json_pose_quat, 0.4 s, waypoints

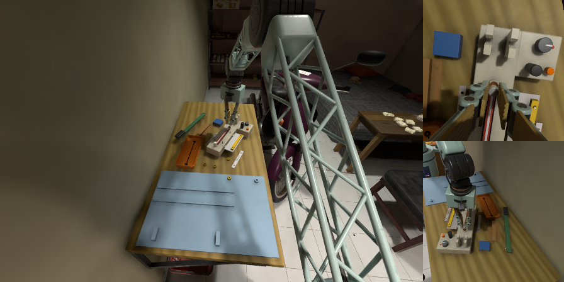R 964 174 118, 0 0 -100, -42 -91 0, 17. Camera 63 217 760, 73 6 -68, 9 -100 0
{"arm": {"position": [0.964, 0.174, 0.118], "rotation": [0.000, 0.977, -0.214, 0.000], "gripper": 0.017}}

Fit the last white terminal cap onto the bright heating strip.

{"arm": {"position": [0.964, 0.174, 0.114], "gripper": 0.000}}
